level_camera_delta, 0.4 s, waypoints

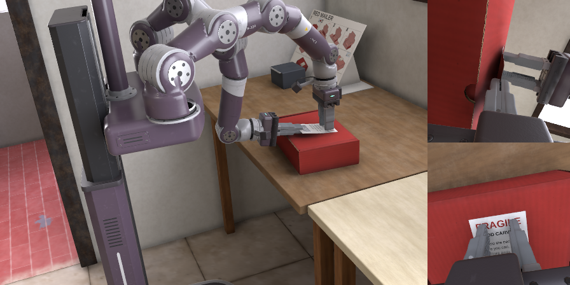R 279 657 1437, 1 100 0, 20 0 -98, 30. L 187 657 1419, 97 17 19, 17 -98 4, 0. Base. Camera 754, -5 43 90, 99 11 0

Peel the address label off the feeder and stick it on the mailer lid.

R500508500500500500500 L500500500500500500499 B500500500
